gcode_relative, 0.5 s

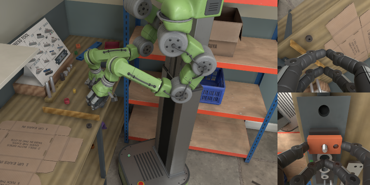R 309 -200 76, -12 -21 -97, 86 -50 0, 51, tips 19 -31 146, 18 36 146, -18 6 146, -18 -3 146. L 397 81 193, 45 -16 -88, 83 44 34, 0, tips 18 10 146, 18 -3 146, -18 -6 146, -18 7 146. Base. Camera 528 1002 985, -29 -73 -62, -94 34 3

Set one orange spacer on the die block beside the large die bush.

T1 G91 G1 X0.3 Y-0.1 Z-5.3 A1.1 B-0.1 C0.4 S36.5
